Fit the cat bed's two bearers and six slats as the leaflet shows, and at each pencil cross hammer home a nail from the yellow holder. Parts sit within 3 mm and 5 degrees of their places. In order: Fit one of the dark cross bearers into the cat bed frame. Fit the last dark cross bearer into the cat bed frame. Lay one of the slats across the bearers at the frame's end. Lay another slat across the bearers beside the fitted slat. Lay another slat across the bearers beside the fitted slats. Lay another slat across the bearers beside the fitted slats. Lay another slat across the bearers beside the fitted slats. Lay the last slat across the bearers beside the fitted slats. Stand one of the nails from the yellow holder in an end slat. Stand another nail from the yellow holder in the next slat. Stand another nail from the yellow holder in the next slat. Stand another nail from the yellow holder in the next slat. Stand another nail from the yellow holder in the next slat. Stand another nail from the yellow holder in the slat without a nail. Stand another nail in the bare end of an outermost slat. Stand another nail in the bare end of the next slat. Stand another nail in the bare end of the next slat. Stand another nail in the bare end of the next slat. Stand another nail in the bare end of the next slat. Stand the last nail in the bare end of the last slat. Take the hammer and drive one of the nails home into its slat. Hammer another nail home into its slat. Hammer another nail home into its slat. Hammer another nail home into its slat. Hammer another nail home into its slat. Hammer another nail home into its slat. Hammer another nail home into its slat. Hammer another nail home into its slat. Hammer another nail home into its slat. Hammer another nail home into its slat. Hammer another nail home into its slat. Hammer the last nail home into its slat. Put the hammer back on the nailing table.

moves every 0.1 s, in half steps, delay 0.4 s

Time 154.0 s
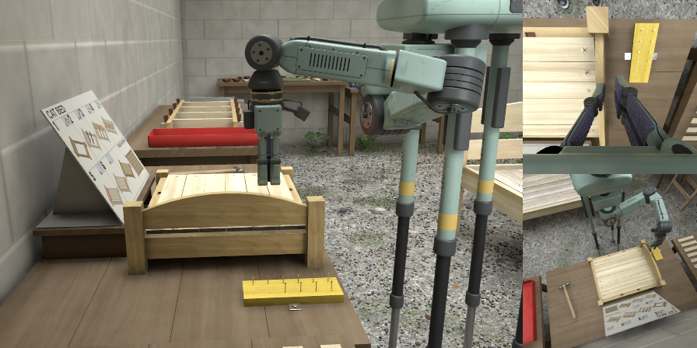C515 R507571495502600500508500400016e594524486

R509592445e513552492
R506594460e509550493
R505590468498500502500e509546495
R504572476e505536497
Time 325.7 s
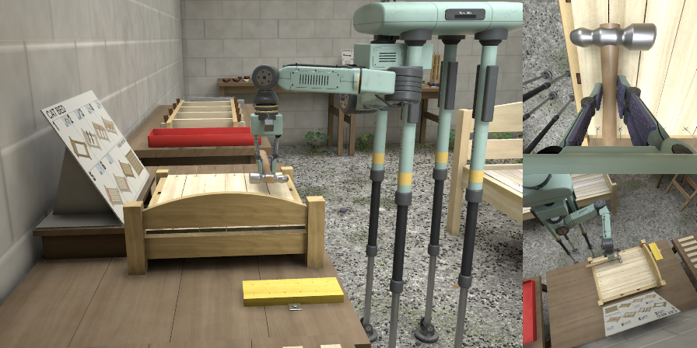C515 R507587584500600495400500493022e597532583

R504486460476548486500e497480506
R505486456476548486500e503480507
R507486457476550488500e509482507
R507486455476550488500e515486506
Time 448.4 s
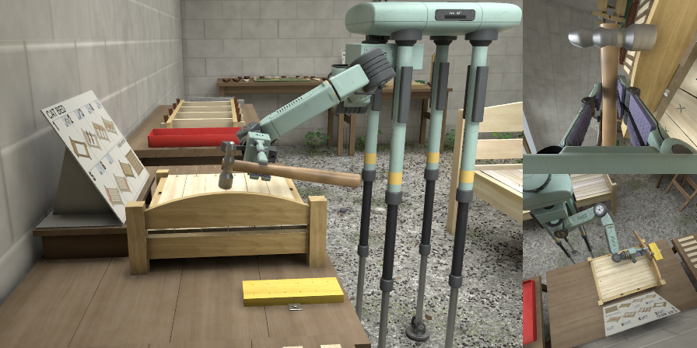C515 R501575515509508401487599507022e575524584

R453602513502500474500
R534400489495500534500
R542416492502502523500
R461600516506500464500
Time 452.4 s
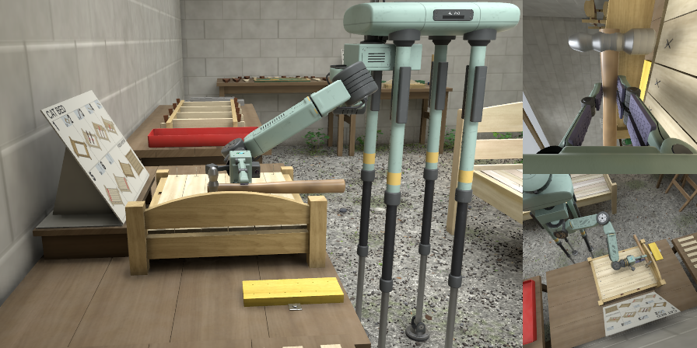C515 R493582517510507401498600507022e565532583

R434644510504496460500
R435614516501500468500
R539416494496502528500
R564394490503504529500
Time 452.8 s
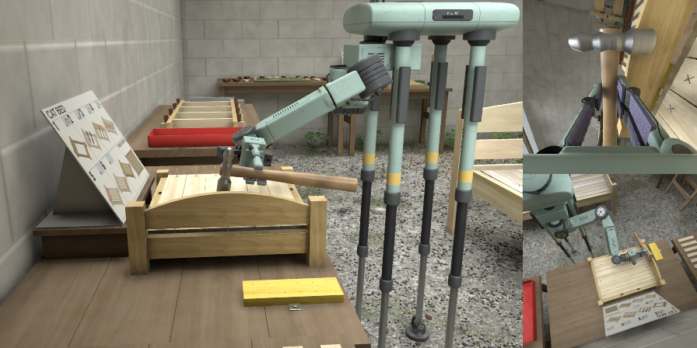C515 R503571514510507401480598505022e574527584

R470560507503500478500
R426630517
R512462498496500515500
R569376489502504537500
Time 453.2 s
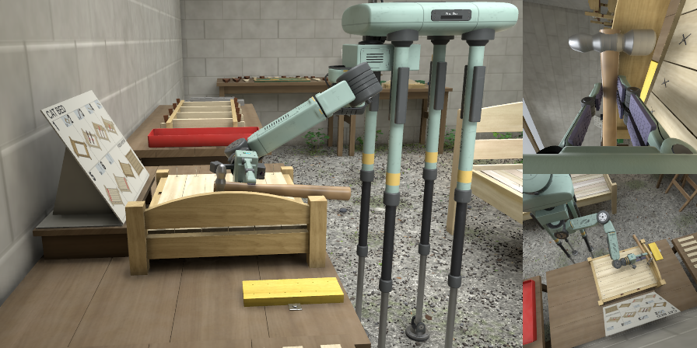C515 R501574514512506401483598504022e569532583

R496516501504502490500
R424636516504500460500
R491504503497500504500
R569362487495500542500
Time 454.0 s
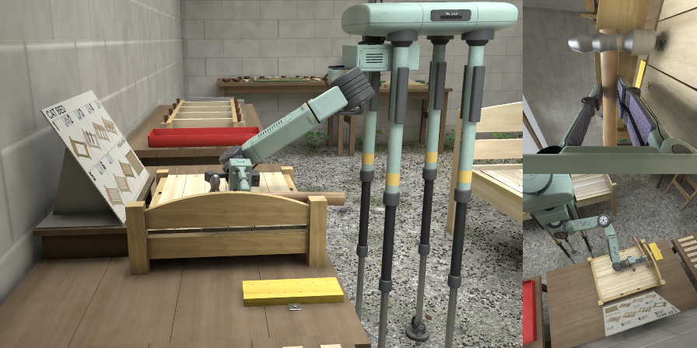C515 R497580515512506401488599505022e564535583

R549380496503502519500
R456520519504500472500
R419596524502500462500
R462564512
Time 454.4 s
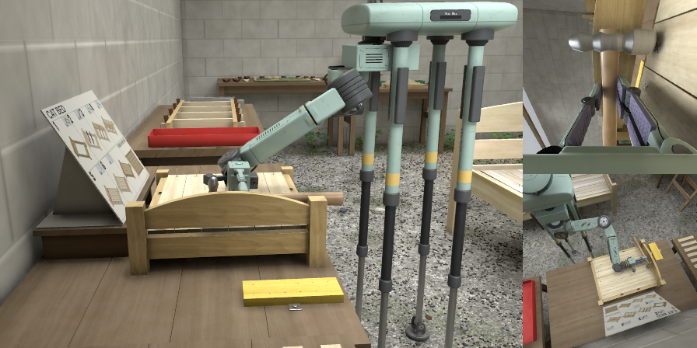C515 R496583515513506401490599505023e562536583

R502516502
hold
hold
hold
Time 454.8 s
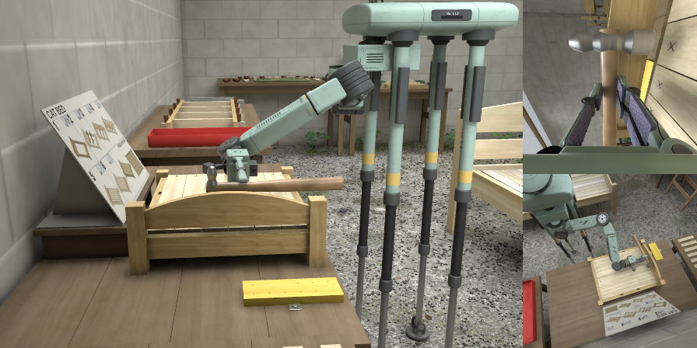C515 R492582517513507401499600507022e563531584

hold
hold
R494488501
R484478499
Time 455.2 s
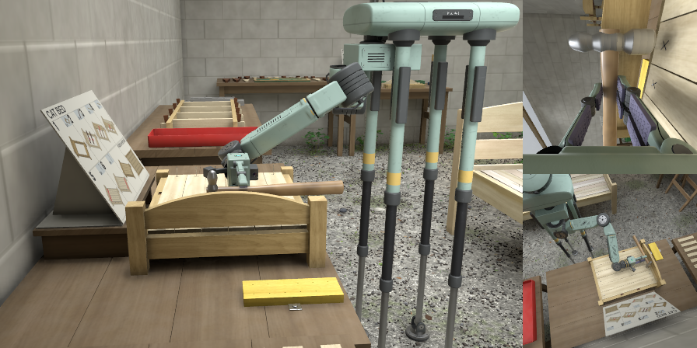C515 R493584517513507401499600507022e562533583

R464468498
R446466497
R430474497498502500500
R420486495
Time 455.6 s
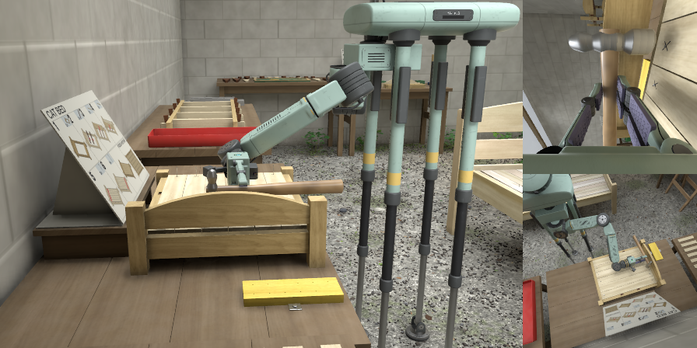C515 R492583517512507401499600507022e562532584

R418496495
R424496496500504502500
R443496499
R466496499
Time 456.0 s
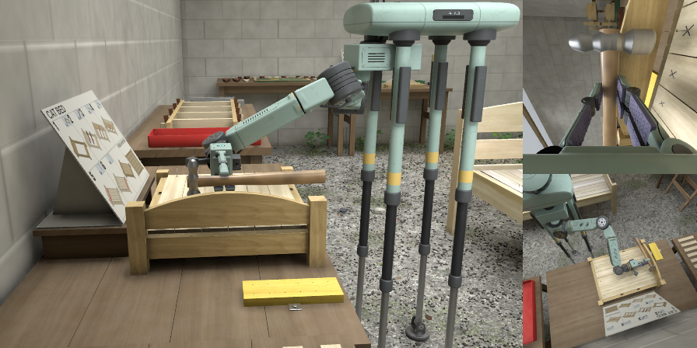C515 R480577516513507401499600507022e555532585

R482498499
hold
hold
hold
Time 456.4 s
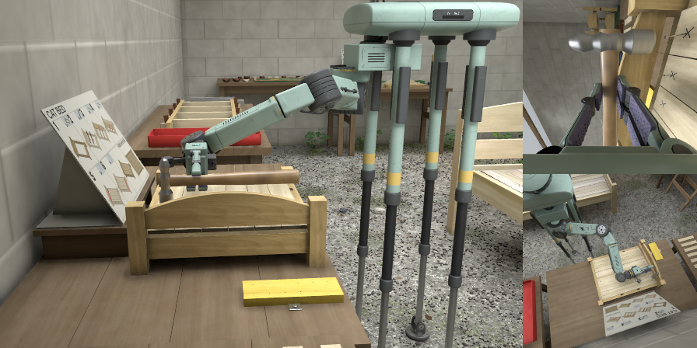C515 R466577515511507401499600507022e543537588

R475418482
R458372469
R497496491
R546660519
R515568504e507524491
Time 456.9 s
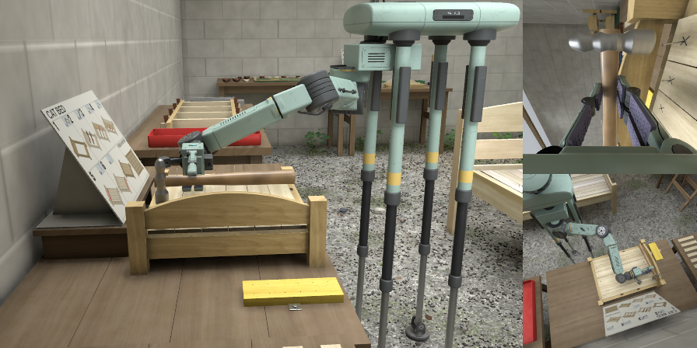C515 R465577515511507401499600507022e541538589

R464376482e478442521
R486442498
R540628518501500506500
R520574491495502530500
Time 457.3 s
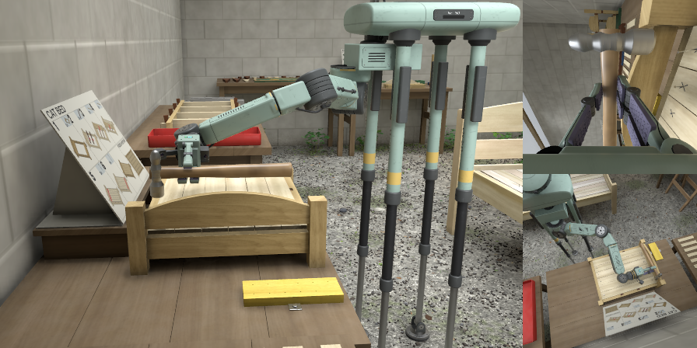C515 R465578513510507401499600507022e541540589

R469376465492500547500
R486438496503498505500
R530628539507500455500e499540496
R509574509501502484500e503518496
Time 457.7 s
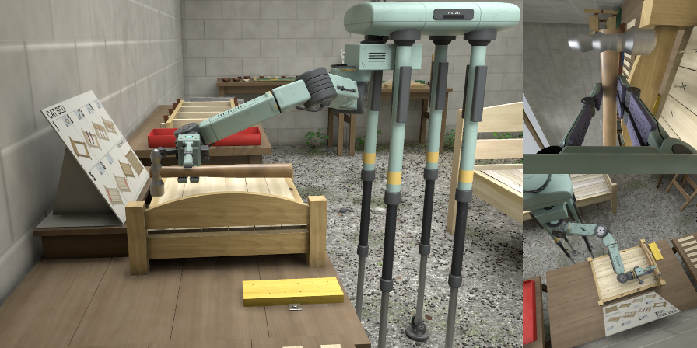C515 R465578513511508401497600507022e540539589

R469372467493500541500e494456509
R493440491502498514500e497478504
R535630536506500460500
R509574509501502484500
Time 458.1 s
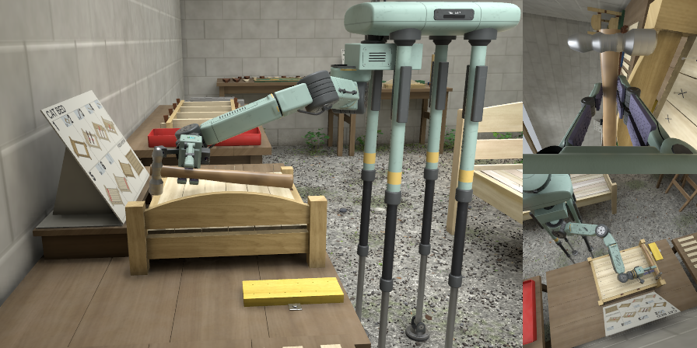C515 R465579513510508401495600507022e541540589

R471382469494500538500
R493440491502498514500
R537634536509500459500e505542493
R509572509501502484500e503518496
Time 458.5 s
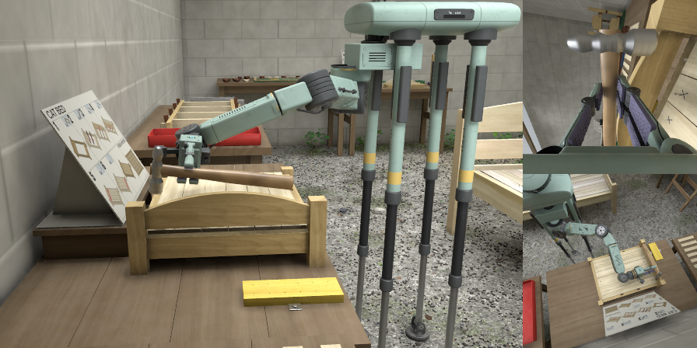C515 R465578513510507401494600506022e540540589

R471380469494500540500e493458509
R493442493502498514500
R537634536509500459500
R510580512501502482500
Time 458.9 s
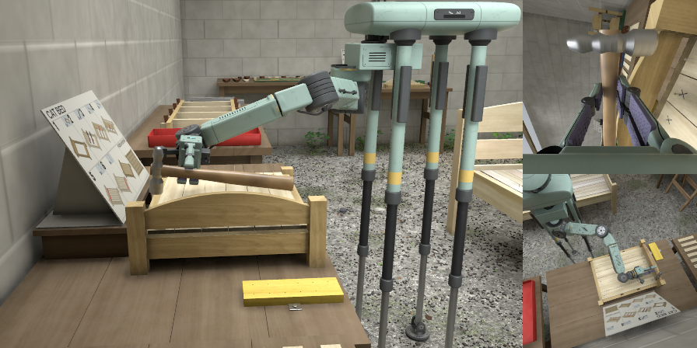C515 R465579513510507401494600507022e541540589

R471382467494500540500
R493442491504498515500
R537634536509502459500e501540492
R508576511501502484500
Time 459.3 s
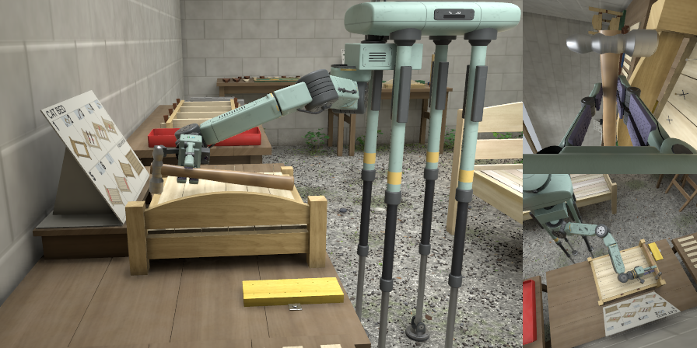C515 R465579513510507401494600507022e540540589

R471380469494500540500
R495446493504498513500
R537632536507502459500
R510582512501502482500e501522496
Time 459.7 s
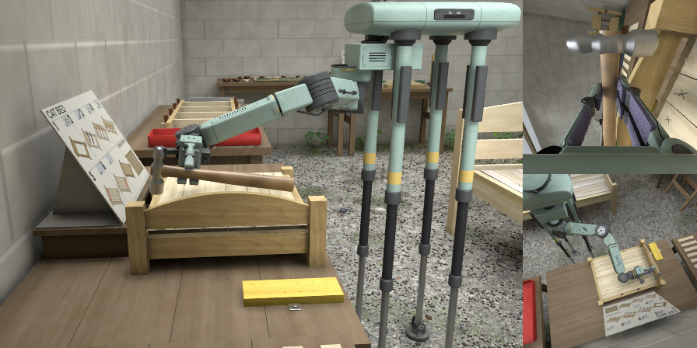C515 R465579513510507401494600507022e541540589

R471386469494500538500
R493442493502498514500
R537634536509500459500
R510578512501502482500
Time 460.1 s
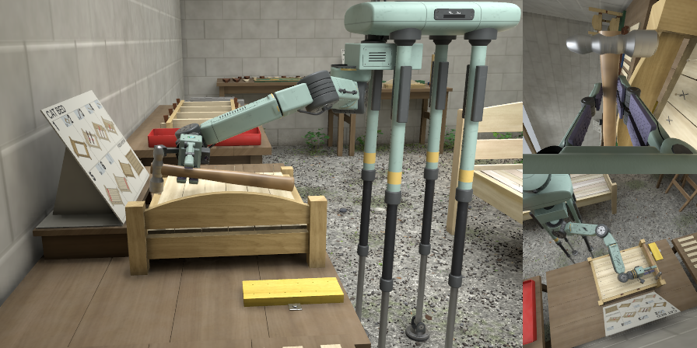C515 R465578513510507401494600507022e541541588

R469376469494500540500
R485374490500498524500e503448507
R525536536507500471500e511488498
R528618541505502456500
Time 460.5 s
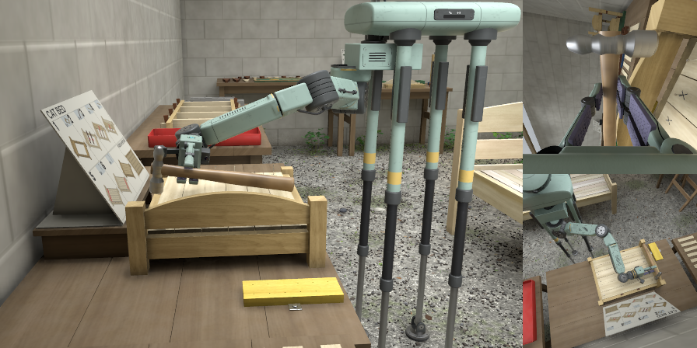C515 R465578513510507401494600507022e541540589

R516578517501500478500
R507530505
hold
hold
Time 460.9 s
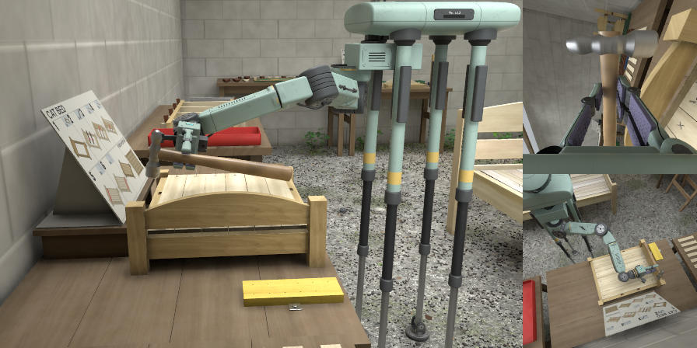C515 R463567513510507401489599506022e541535589

hold
hold
hold
hold
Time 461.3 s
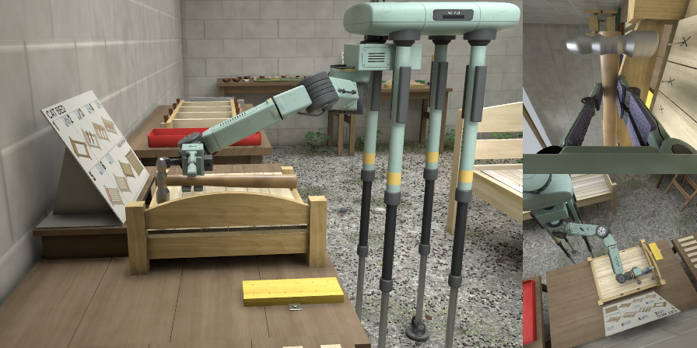C515 R465577515511507401499600506022e541538589

hold
R476428474498490528500
R455372452496478552500
R485478481499480516500
R533660536505494456500e486570500
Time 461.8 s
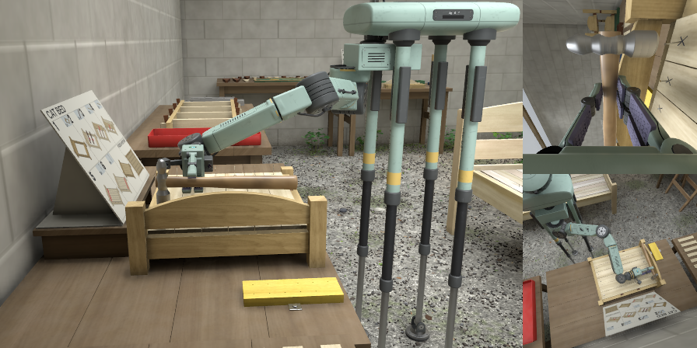C515 R465578515511507401499600507022e541538589

R521604522500502472500e505534493
R472384471494500536500e493456509
R483410481502498523500e495466505
R531612531506500464500e503542494
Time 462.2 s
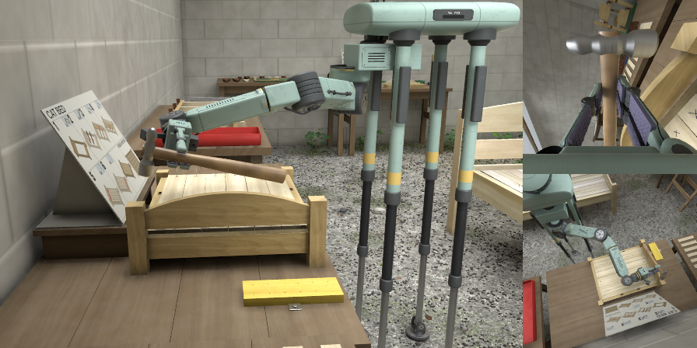C515 R460565510521509403480598505022e532539593

R515600519500504474500
R472400473493500533500
R482408483502498525500
R533612534508500465500
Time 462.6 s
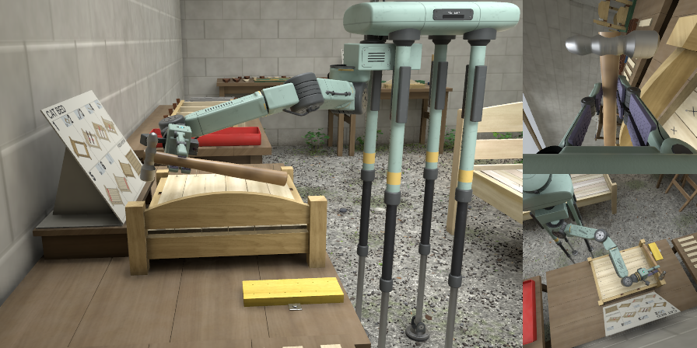C515 R461566510522510403481598506022e532539593

R517604519500504472500e509530491
R471396469492500535500
R484410483500498522500
R531608533507500467500
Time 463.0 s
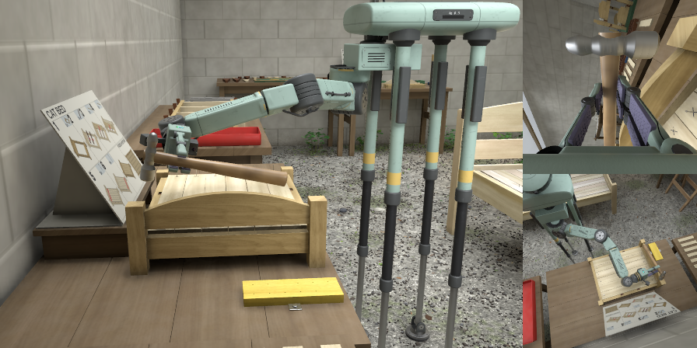C515 R461565510522509403480598505022e532540593

R517608521502504472500
R472404471493500531500e493466509
R484410483500498524500e493462507
R533616534508500465500e505540495
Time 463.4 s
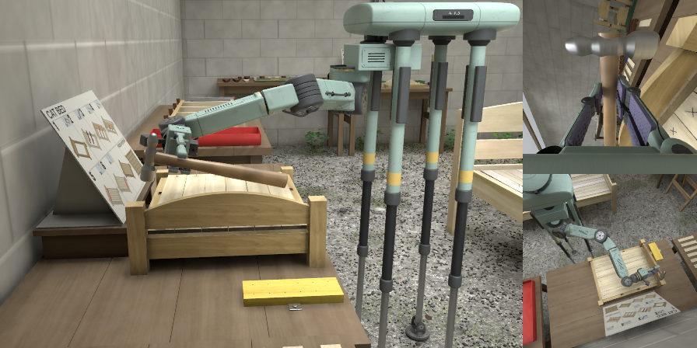C515 R461565510522509403480598505022e532539593

R515608519502504472500e509534491
R474406472495500532500e495466507
R486410486500498524500
R535614534506500464500
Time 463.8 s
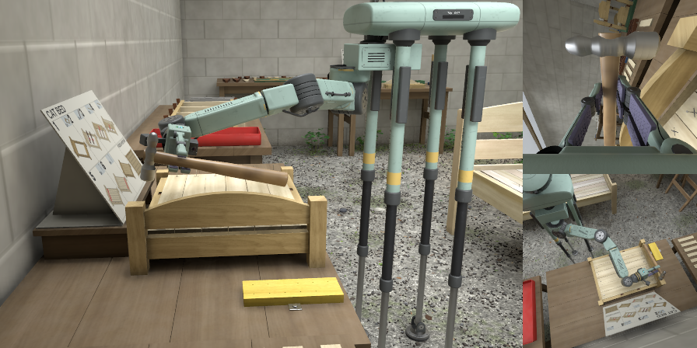C515 R461565510522509403480598505022e532539593

R515612519502504472500
R472406473495500532500
R486410486498498524500e497466506
R533610534505500466500e505540495
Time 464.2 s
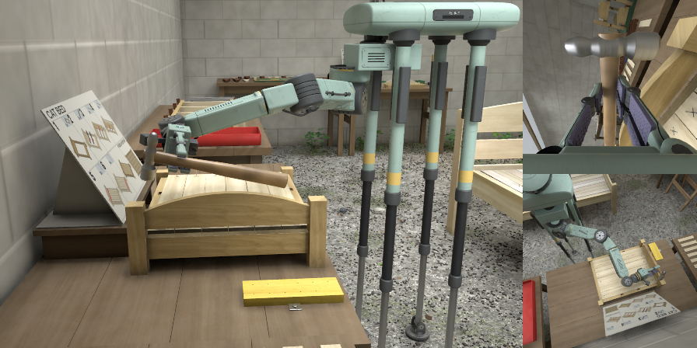C515 R461565510522509403480598505022e532539593

R517614519502504472500e507534491
R471400469495500534500e493462509
R486412486502498525500e497468504
R535616534508500465500e505544493
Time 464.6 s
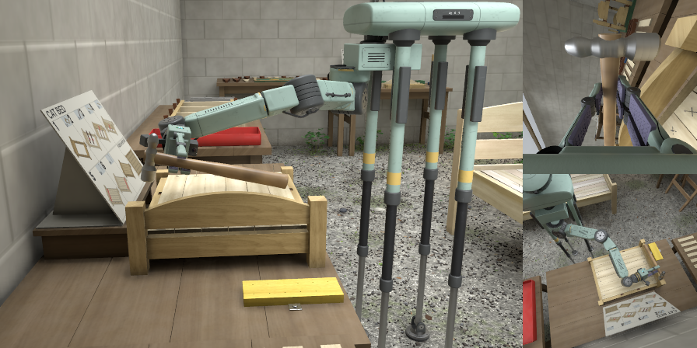C515 R461565510521509403480598505022e532540593

R517610519502504472500
R474406472493500531500
R486410484498498524500
R533612532505500466500
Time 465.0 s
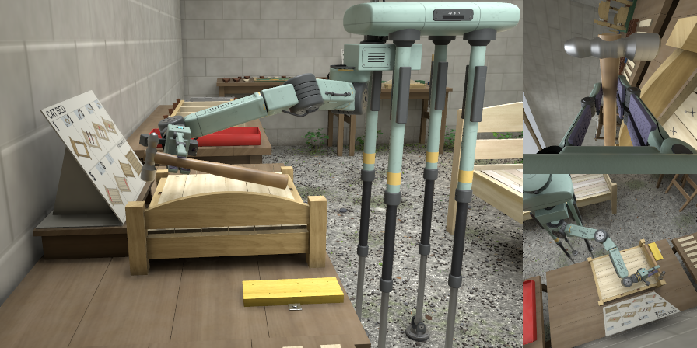C515 R461565510522509403480598505022e532540593

R517614519502504472500e507536491
R472402471495500534500e493460509
R486412486502498523500e497462506
R535616534508500463500e507542493
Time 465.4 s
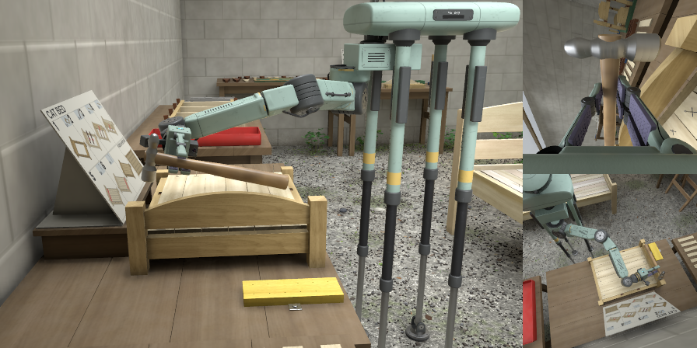C515 R461565510521509403480598504022e532540593

R519616519503504470500
R474406472493500533500
R488414484502498525500
R533610532508500465500
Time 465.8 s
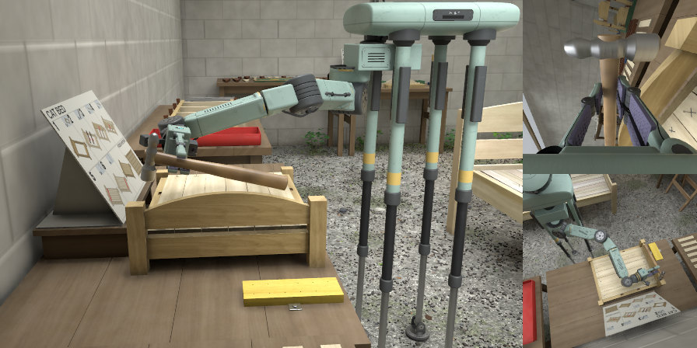C515 R461565510521509403480598505022e532540593

R519612519503502470500e507536493
R472400469493500533500e493462509
R481354481499498534500e501438506
R526508530505500479500e520486491
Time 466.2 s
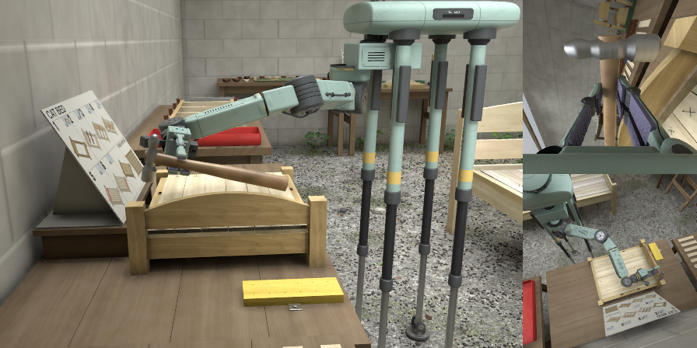C515 R461565510521509403480598505022e532540593

R532612540503504454500e521524485
R519586519
R511534506501498494500
hold
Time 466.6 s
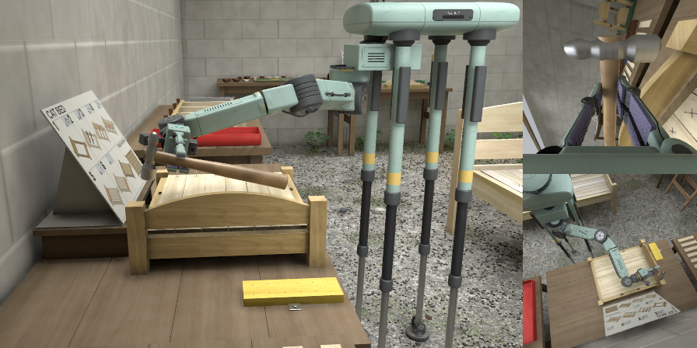C515 R460563510521509403479598505022e532539593

R502508500
hold
hold
hold
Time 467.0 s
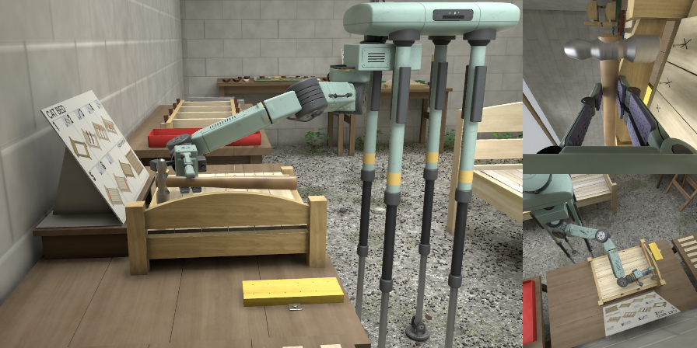C515 R464578515521506402499600506022e534543591

R512500502500496500500
R525500506500492500500
R541500509500488500500
R549500510498486500500
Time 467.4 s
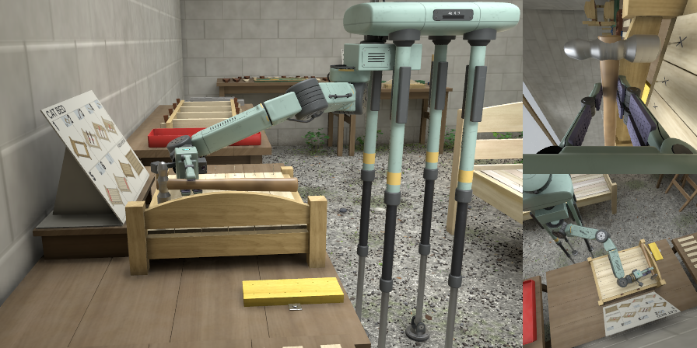C515 R464579515521507403499600507022e534543591

R543500511498488500500
R531500507500490500500
R517498505500494500500
hold
